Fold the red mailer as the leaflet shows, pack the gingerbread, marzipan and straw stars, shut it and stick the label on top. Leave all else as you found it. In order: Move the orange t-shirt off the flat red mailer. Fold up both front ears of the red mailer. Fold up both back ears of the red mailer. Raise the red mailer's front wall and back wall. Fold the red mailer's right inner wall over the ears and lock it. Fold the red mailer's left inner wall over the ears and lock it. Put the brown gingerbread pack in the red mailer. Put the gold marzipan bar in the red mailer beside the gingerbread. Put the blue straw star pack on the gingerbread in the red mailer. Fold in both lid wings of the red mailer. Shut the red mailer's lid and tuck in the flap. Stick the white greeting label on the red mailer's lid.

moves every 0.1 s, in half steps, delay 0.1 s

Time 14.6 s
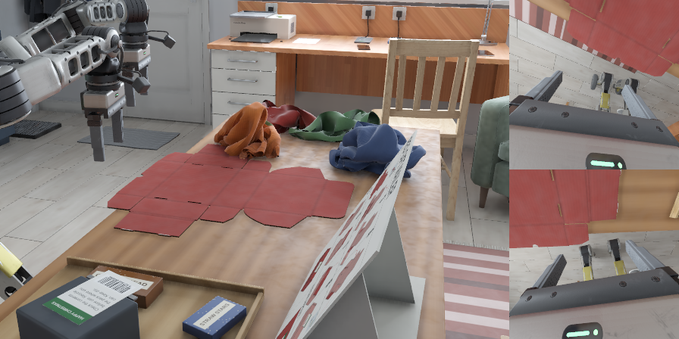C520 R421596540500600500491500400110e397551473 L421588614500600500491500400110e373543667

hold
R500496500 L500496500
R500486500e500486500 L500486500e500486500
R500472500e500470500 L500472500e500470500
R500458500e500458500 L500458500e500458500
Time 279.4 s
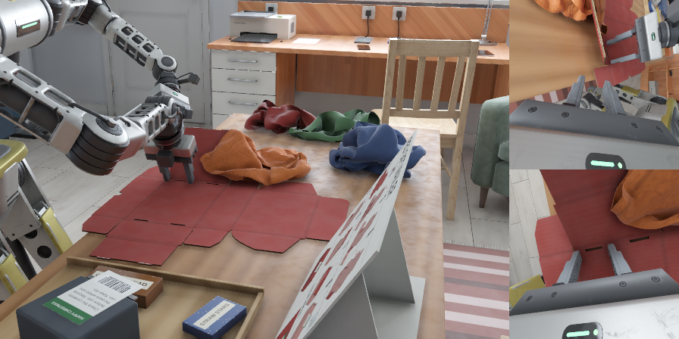C520 R450629584511590543597500476050e429576490 L442613623520564426442447438034e374536679

L497498479488468514500
L498500477488468514500
L497500479489468517500
L497498479489468517500
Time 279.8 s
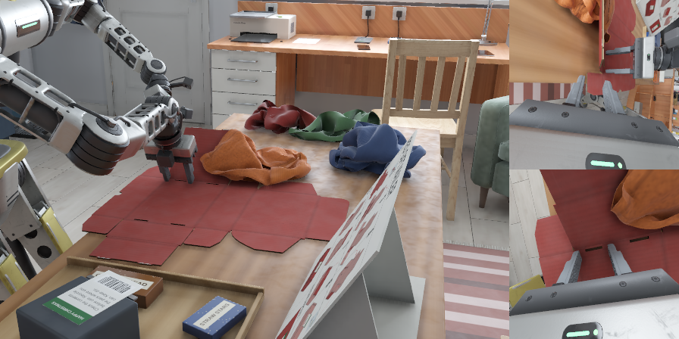C520 R450629584511590543597500476050e429576490 L441613618532561428466436431034e371535680

L503500478490470515497
L528512468493482510497
L555524460496494502497
L556524465
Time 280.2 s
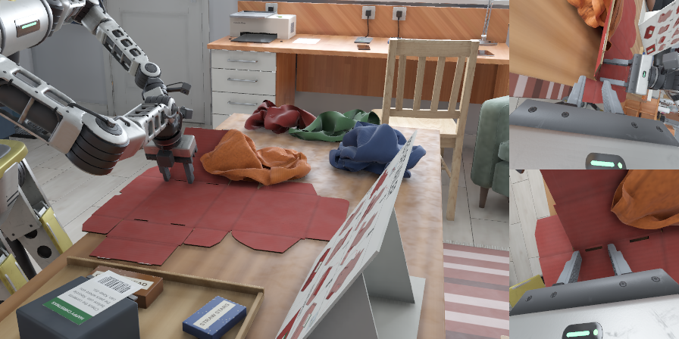C520 R450629584511590543597500476050e429576490 L444614612538560430484430431028e372536680

L541518474500500500496
L532514480e540512493
L529512481
L519508489
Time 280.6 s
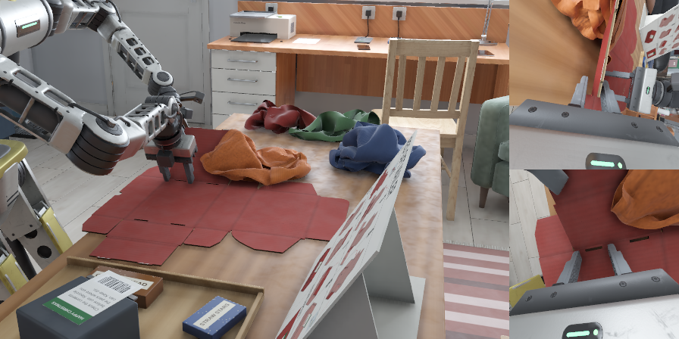C520 R450629584511590543597500476050e429576490 L453618606539560430483430431024e384541678

L505504496
hold
L502502501500500500476
hold
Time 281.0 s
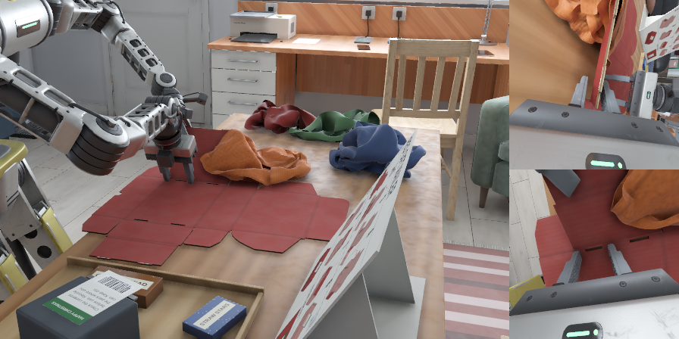C520 R450629584511590543597500476050e429576490 L455618605539560430484430431024e386542677

hold
L499502502
hold
hold
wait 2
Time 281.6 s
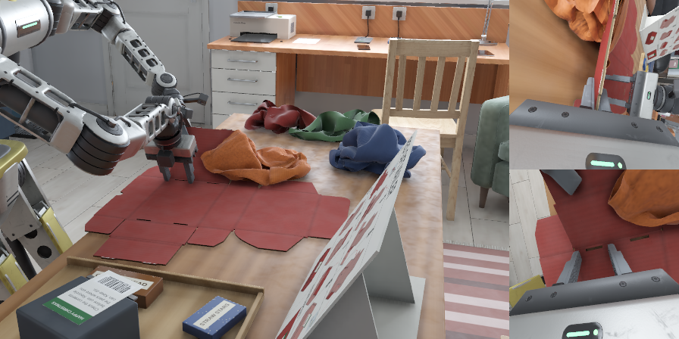C520 R450629585511590543597500477050e429576490 L455618605539560430484430431002e387542677

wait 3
R500498500
R502484497
R505468484498492499500
R508462469496484495497
R511462464495476489500
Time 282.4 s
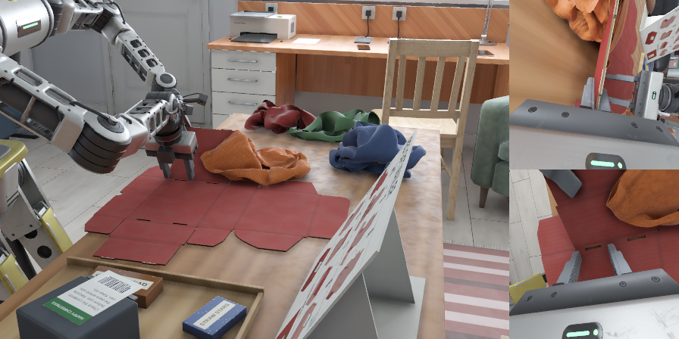C520 R450626583510590542598500479050e430574489 L455618605539560430484430431002e386542677

R510464466493470488500 L500500500503500499500
R509466468493466488500 L501498498508502498500
R511466469493466488497 L501496496514502497500
R510466471493466488500 L503494492519502496500
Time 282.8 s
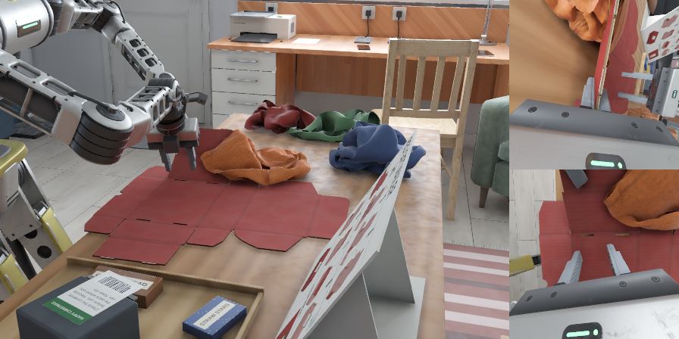C520 R452618576509591540600491500047e433568483 L455618605539562432483432429002e387541677

R511466472493468488500 L503492492522504495500
R513470477493472488500 L503492492520504494500
R511472483494476491500 L500494493520504494500
R509472487496476492497 L500494493520504494500
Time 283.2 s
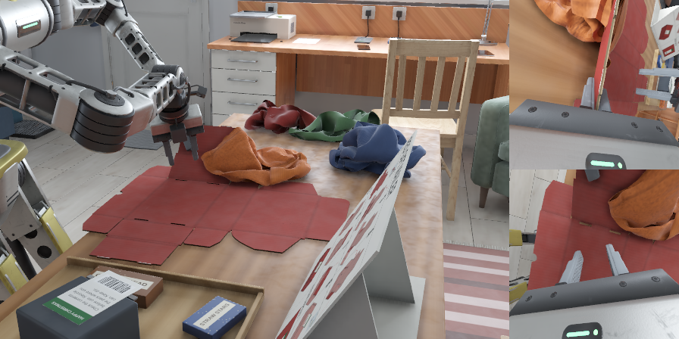C520 R455611570508592537596483523044e435561479 L455617604540570440479443420002e390537677

R514468485495472489500 L501494491525504495500
R518464483493468488500e505482496 L502494489529504493500e509512497
R520458484492468487500e511460495 L504492491533504490500
R519458486492466487497e512454496 L502492489535504490500
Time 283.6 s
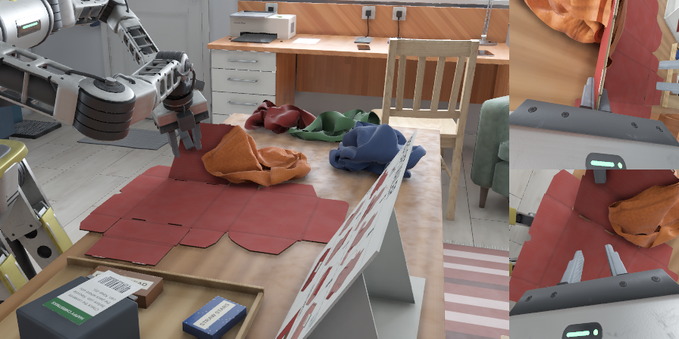C520 R458604567507593535587477543041e437557477 L456615602542577453475460412002e393536676

R519458489494466487500e510460499 L504492486535506490500
R519460493493466488500 L502494487535506490500
R519460503492466487500 L502494487534506491500
R521462516492466487497 L502494487533506490500
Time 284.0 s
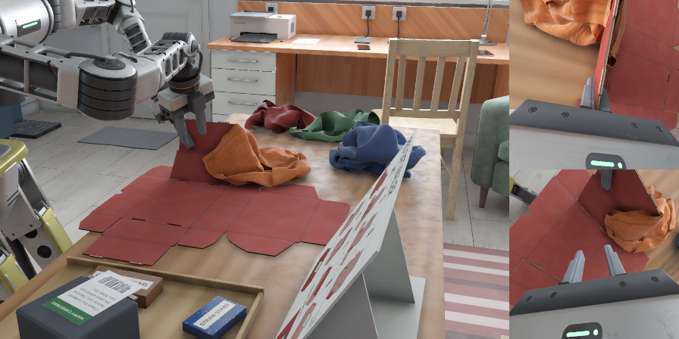C520 R462594564508595532571472565038e439548477 L456613600548583473471486405002e400537673

R519472529494466487500 L502494487533506490500
R516482541494466487500 L500496488530504491500
R511490545493466488500 L499496487527506491500
R510494547492466487497 L499496490526506493500
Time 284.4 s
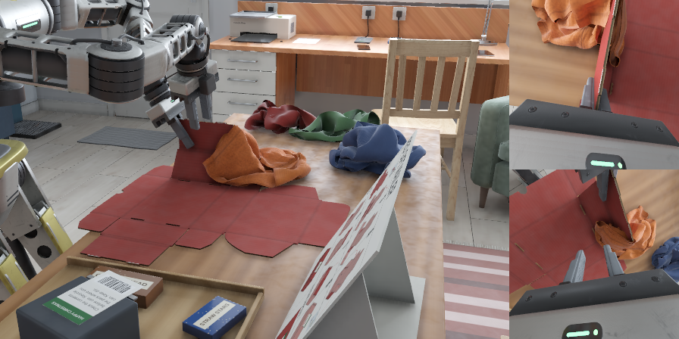C520 R466588570509595529549471582035e441543485 L457612597554584491468510406002e411538667

R509498552495478489500 L499498490523504494500
R509498556499490494500 L498500492520504494500
R507498540 L499502494512504496500
L499502497506502499500
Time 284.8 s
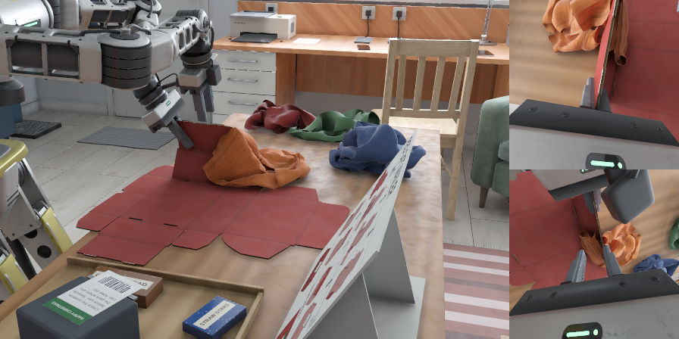C520 R468587581510596527532471590032e442541497 L456611595558581504467528410003e420539660

L500502500
hold
hold
R500500500
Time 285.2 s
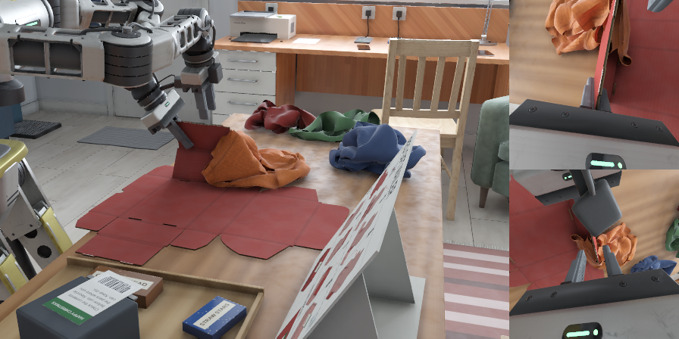C520 R468587583510596527532471590032e442541499 L456611595559581505467530411002e421540659

hold
hold
hold
hold
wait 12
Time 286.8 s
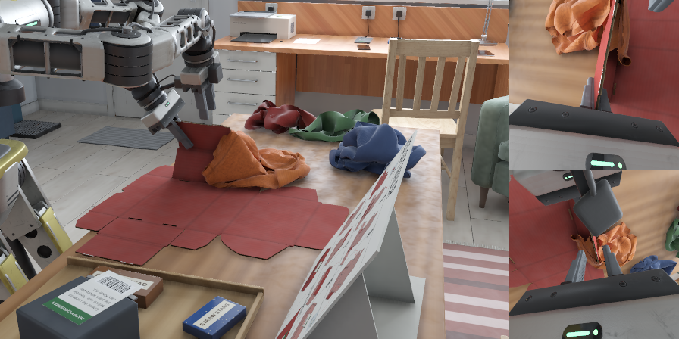C520 R468587583511596527532471590032e442541499 L457611595559581505467530411002e421540659

hold
hold
hold
hold
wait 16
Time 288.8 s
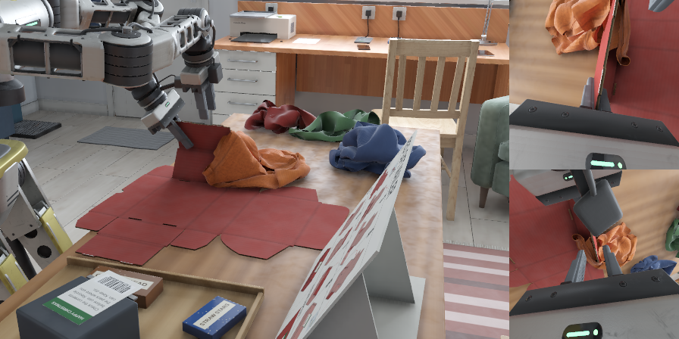C520 R468587583510596527532471590032e442541499 L457611595559581505467530411002e421540659

hold
R504532508499500502494
R510566518497500501488
R508584524
R506582523500500500496e490536529
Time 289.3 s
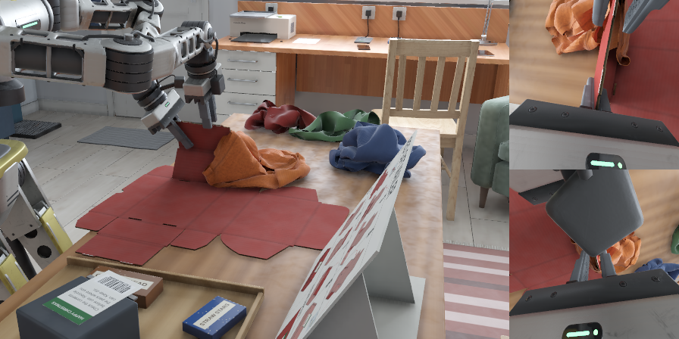C520 R469596586510596526532472590020e441544502 L457611595559581505467530411002e421540659

R505562518e492526523
R504540512500502500496e493516514
R503528507
R500524507500500500494
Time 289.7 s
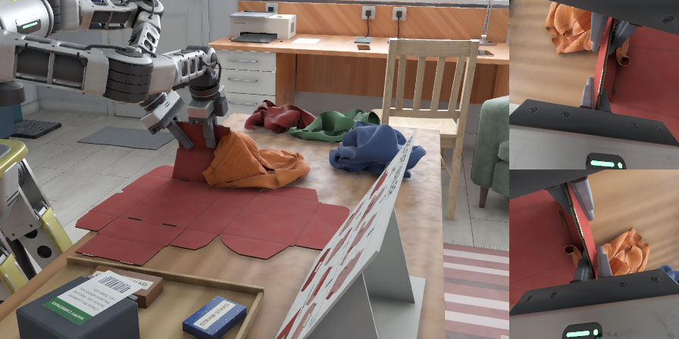C520 R470608589510596526533473590012e439550507 L457611595559581505467530411002e421540659

R501518506
R501516503500500500500
hold
hold
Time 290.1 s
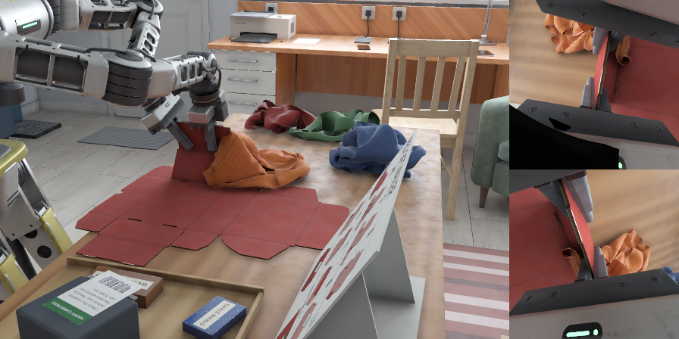C520 R470611590510596527532471590003e438552508 L456611595559581505467529410003e420540659

R499508497
hold
R501510498
R503512499
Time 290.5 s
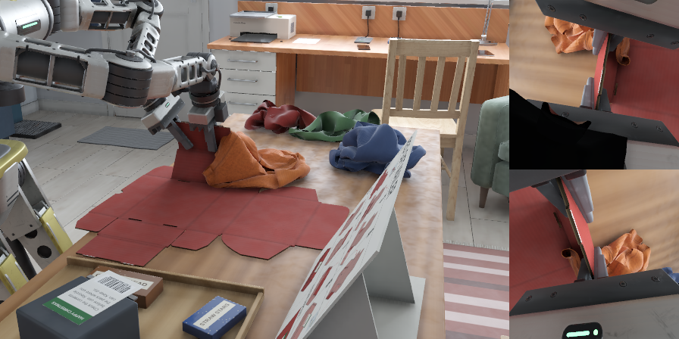C520 R470611590510596527532471590003e438552508 L456611595559581505467529410003e421540659

hold
hold
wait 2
R505506496
R509504494
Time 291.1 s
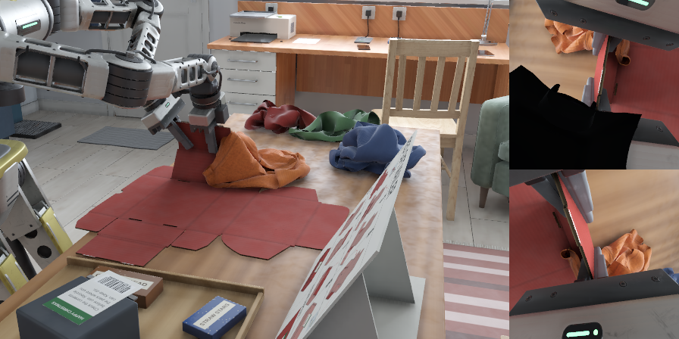C520 R471612590510596527532471590003e438553509 L456611595559581505467529410003e421540659

R512504493
R514502493
R517502492
R517502492
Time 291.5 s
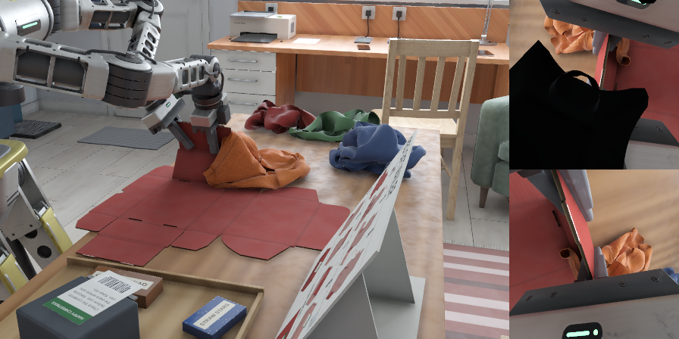C520 R472612590510596527532471590003e438553509 L457611595559581505467529410003e421540659

R517502492
R520502492
R522502488
R525502488
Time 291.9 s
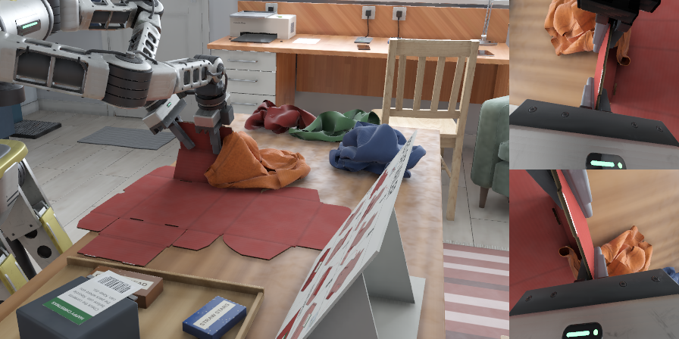C520 R474613590509596527532472590003e438553510 L458611595559581505467529410003e421540659

R528502487
R530502484
R531502482
R534502481
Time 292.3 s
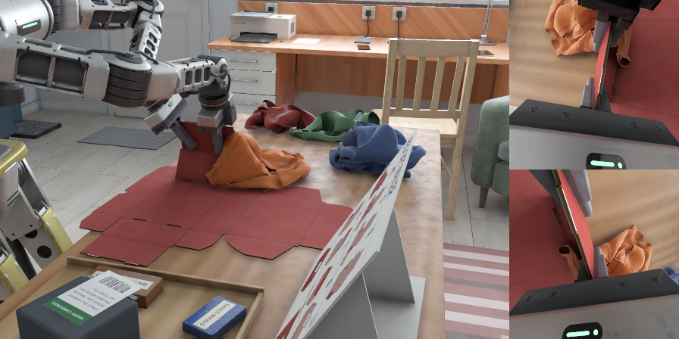C520 R475612589508596528532471590003e438553510 L459611595559581505467529410003e421539659

R536504481
R536504481
R538504479
R539504478
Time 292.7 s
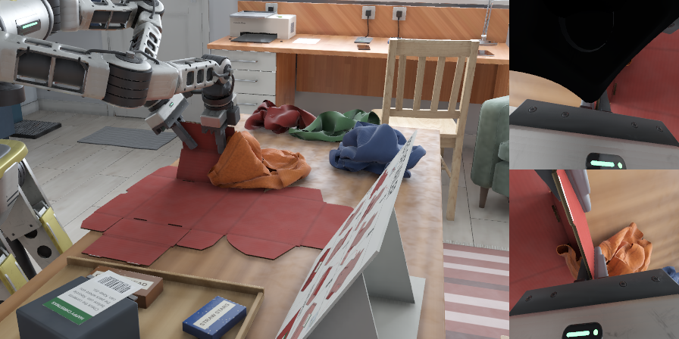C520 R477612589507596528532471590004e438553511 L459611595559580505467530410003e421539658

R539504478
R541504477
R543504475
R546504473
